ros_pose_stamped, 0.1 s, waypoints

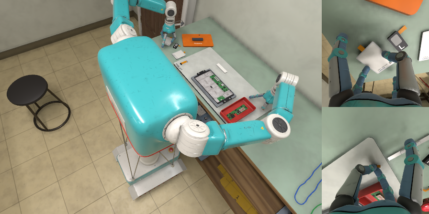R 598 -236 29, 1 -2 -100, -96 -27 0, 0, tips 0 -6 122, 81 0 119, 0 5 122, -84 0 118. L 405 471 27, -1 0 -100, 54 -84 -1, 43, tips 0 28 123, 78 0 121, 0 -29 124, -78 0 121. Base. Camera -171 -426 889, 27 44 -85, 88 -48 3
right_pose: {position: {x: 0.5978, y: -0.2356, z: 0.0286}, orientation: {x: 0.798, y: -0.602, z: 0.010, w: 0.006}}
right_gripper: {position: 0.0000}
right_thumb: {thumb_x: 0.0000, thumb_y: -0.0057, thumb_z: 0.1222}
right_index: {index_x: 0.0809, index_y: 0.0000, index_z: 0.1192}
right_middle: {middle_x: 0.0000, middle_y: 0.0050, middle_z: 0.1222}
right_ring: {ring_x: -0.0842, ring_y: 0.0000, ring_z: 0.1181}
left_pose: {position: {x: 0.4050, y: 0.4705, z: 0.0271}, orientation: {x: -0.959, y: -0.284, z: 0.004, w: 0.003}}
left_gripper: {position: 0.0431}
left_thumb: {thumb_x: 0.0000, thumb_y: 0.0277, thumb_z: 0.1233}
left_index: {index_x: 0.0783, index_y: 0.0000, index_z: 0.1206}
left_middle: {middle_x: 0.0000, middle_y: -0.0288, middle_z: 0.1237}
left_ring: {ring_x: -0.0783, ring_y: 0.0000, ring_z: 0.1210}
base: {forward: 0.0000, left: 0.0000, turn_left: 0.000}

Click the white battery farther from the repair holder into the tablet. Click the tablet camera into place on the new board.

right_pose: {position: {x: 0.5976, y: -0.2357, z: 0.0272}, orientation: {x: 0.800, y: -0.600, z: 0.010, w: 0.006}}
right_gripper: {position: 0.0087}
right_thumb: {thumb_x: 0.0000, thumb_y: -0.0123, thumb_z: 0.1226}
right_index: {index_x: 0.0926, index_y: 0.0000, index_z: 0.1114}
right_middle: {middle_x: 0.0000, middle_y: 0.0120, middle_z: 0.1227}
right_ring: {ring_x: -0.0932, ring_y: 0.0000, ring_z: 0.1110}
left_pose: {position: {x: 0.4058, y: 0.4531, z: 0.0567}, orientation: {x: -0.960, y: -0.279, z: 0.003, w: 0.005}}
left_gripper: {position: 0.0293}
left_thumb: {thumb_x: 0.0000, thumb_y: 0.0117, thumb_z: 0.1166}
left_index: {index_x: 0.0760, index_y: 0.0000, index_z: 0.1213}
left_middle: {middle_x: 0.0000, middle_y: -0.0040, middle_z: 0.1128}
left_ring: {ring_x: -0.0780, ring_y: 0.0000, ring_z: 0.1213}
base: {forward: 0.0008, left: 0.0000, turn_left: 0.001}
